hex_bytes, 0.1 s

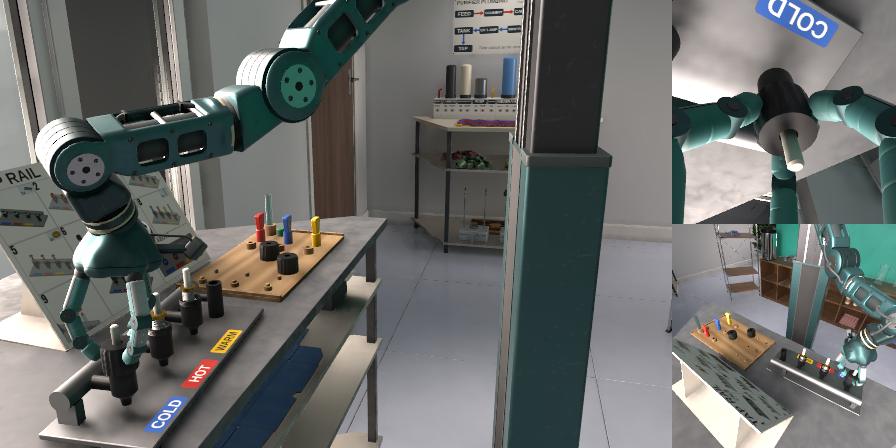R -273 340 637, -5 98 -18, -25 -19 -95, 36, tips 0 -25 152, 23 13 152, -23 14 152. Base. Camera 439, -1 29 96, 100 3 0

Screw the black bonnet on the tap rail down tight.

805809803802772A85DB7800800800800800800800800800800800800
